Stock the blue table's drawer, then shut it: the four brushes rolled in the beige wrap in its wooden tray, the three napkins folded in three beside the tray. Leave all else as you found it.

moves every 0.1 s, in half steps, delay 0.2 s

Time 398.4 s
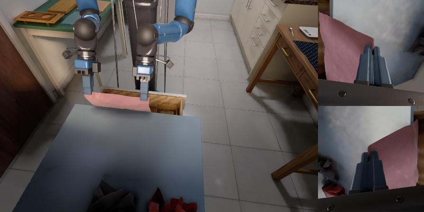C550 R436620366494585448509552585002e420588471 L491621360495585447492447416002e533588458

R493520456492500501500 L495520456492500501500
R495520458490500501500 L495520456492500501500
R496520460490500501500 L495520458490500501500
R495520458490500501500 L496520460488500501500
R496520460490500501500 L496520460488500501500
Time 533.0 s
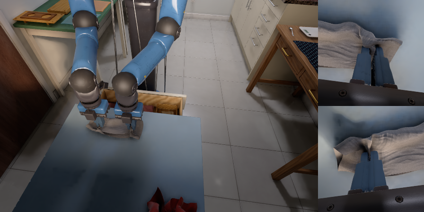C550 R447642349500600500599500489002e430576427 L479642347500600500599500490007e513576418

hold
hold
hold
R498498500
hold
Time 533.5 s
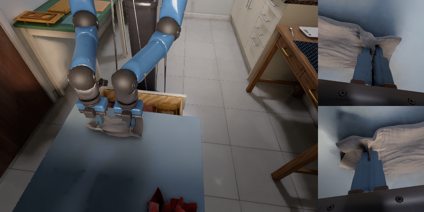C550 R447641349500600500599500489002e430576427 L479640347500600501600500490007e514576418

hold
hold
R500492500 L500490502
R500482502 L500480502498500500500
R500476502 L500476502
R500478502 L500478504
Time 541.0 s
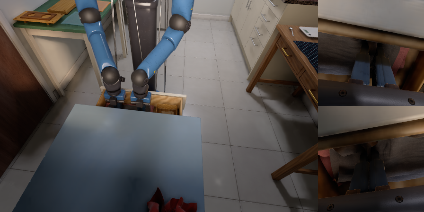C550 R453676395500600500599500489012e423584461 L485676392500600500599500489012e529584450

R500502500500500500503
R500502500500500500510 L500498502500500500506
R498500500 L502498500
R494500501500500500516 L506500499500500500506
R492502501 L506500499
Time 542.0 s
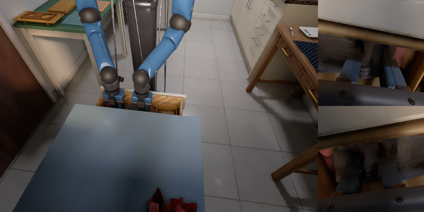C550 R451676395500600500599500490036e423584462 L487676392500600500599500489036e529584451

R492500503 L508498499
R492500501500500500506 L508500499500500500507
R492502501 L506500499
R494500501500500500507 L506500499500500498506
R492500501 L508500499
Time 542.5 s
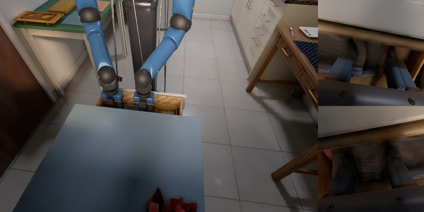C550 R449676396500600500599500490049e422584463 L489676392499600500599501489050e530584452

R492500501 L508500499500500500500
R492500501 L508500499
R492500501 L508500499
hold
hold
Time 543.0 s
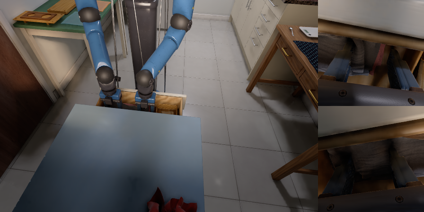C550 R447676396500600500599500490056e422584464 L491676392500600500599500489056e530584453

R498502500
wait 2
R500486500 L500486502
R500472500 L500470500
R502464500 L502462500
R502460500 L502460500
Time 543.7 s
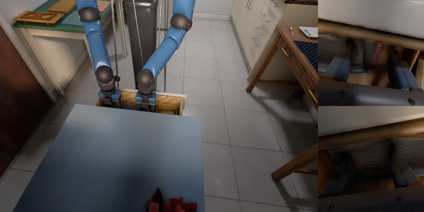C550 R447674396500600500599500489056e421584465 L491674392500600500599500489056e531584454

R502454500 L504454500
R500448500 L506448499
R498444500500500502500 L508444497
R494442499498500502500 L510442497
R488442497494500501500 L515442494494500501500
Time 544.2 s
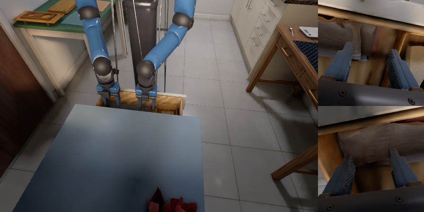C550 R447659396500600500599500490056e420583469 L492659391500600500599500489056e533583458

R479444496488500501500 L521444490488500501500
R473444495486500502500 L527444489484500500500
R471444495484500502500 L529444489484500500500
R471444495484500502500 L529444489486500502500
R471448495486500502500 L527448487486500502500
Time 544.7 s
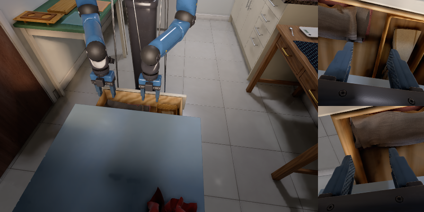C550 R442645395499600491599500489056e418583477 L498645389499600491599500489056e537582466

R483468496 L517468492
L506490497
R500500498
hold
hold
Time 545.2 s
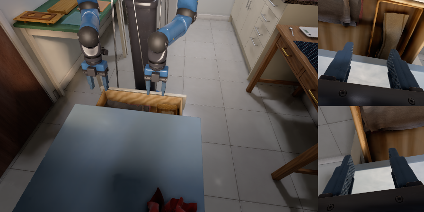C550 R437636394498599483599500490056e417582481 L502636387498599483599500489056e538582469

hold
R502500502498500500500
hold
hold
hold
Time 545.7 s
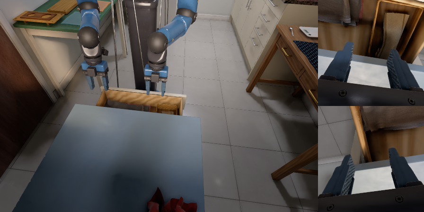C550 R437636394498598482599500490056e417582481 L502636387498599483599500489056e538582469

L488522503506500499494
L479542508512498499500
L475550509514498498500
L475548509514500498494
L477548511516500498500
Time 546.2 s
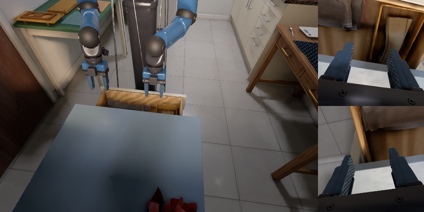C550 R437636394498598482599500490056e417582481 L499642388499599489600500490050e536582465

L479548508514500498494
L483550506508500499500
L489550505502500500494
L492550503
L494552503500500502494
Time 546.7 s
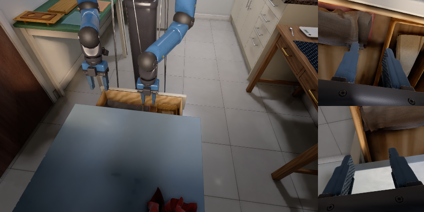C550 R437636394498598482599500490056e417582481 L493656390501600500600499490033e533583458

R500498500 L494550501
L494550501500500500494
L494550501
L494546501500500500494
L496526500
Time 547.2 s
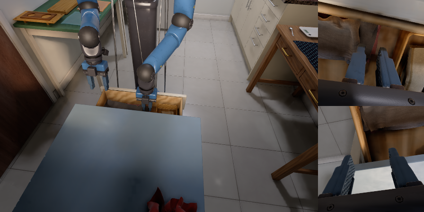C550 R437636394498598482599500490056e417582481 L492671391500600500599500490020e531584454

L498508500500500500495
L500500500
L500500500498500500497
hold
L500498500500500500497
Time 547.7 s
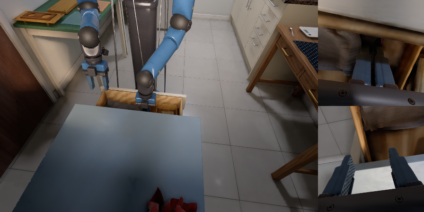C550 R437636394498598482599500490056e417582481 L491676391501600500600499490003e530584452

hold
L500500500
L500502500
L500504500
L500504500
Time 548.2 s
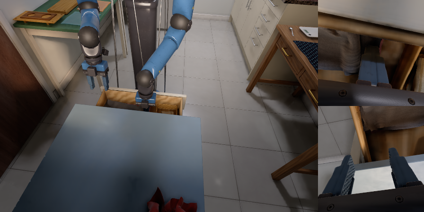C550 R437636394498598482599500490056e417582481 L491676391500600500600499490000e530584452

L500504500
L500504500
hold
L506504501
R500500500 L512502501
L514502500
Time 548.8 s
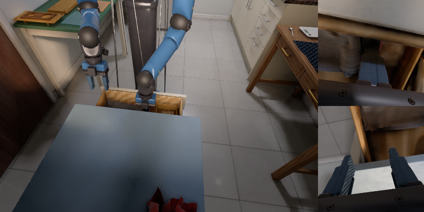C550 R437636394498598482599500490056e417582481 L491676391500600499600500490000e530584452

L516504498
L516504500
L514504500
L516504500
L516504500
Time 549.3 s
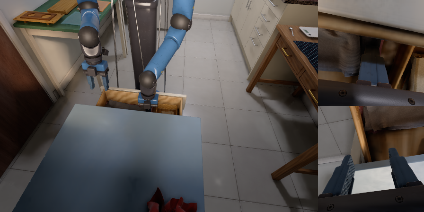C550 R437636394498598482599500489056e417582481 L494676390500600499600500490000e530584453

L516504500
L514504500
L510504501
hold
hold
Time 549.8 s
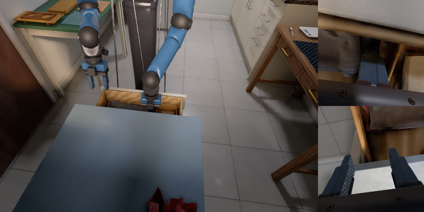C550 R437636394498598482599500490056e417582481 L497677390500600499600500490000e531584454

hold
L502476502
L504446504502502500500
L504434502
L504436502
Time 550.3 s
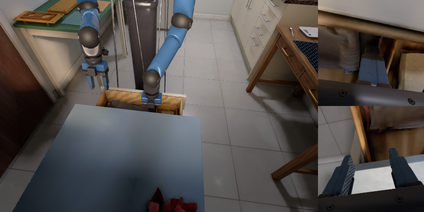C550 R437636394498598482599500490056e417582481 L498669390500600500599500489000e532584457

L506438499
L510440499
L513444494494504501500
L517448492490510499500
L519450490488512499500
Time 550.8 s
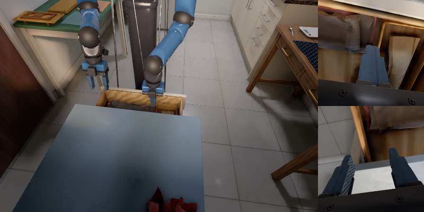C550 R437636394498598482599500490056e417582481 L500654390500600498599500488000e534583462

L521452490486510500500
L521452488486510500500
L521452488486512500500
L521452488486512500500
L519456490488510499500
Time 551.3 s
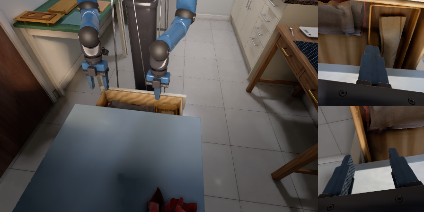C550 R437636394498598482599500490056e417582481 L506640387499599485597498477000e537582469

L511474495492506499500
hold
L500500500
hold
R502502500502500500494 L498502500
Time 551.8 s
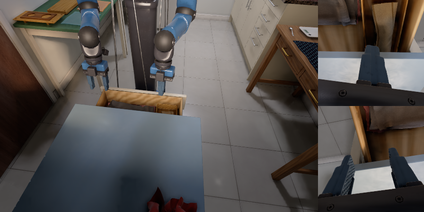C550 R437636394498598482599500490056e417582481 L509634385498598479596496473000e537581472

R508516501506500499500 L490518503506494501500
R516530502510500499500 L483534508512490501500
R520536502510500499494 L479540510514490500500
R520536502510500499500 L477540509514488500500
R521536504512500499494 L479542510514488500500
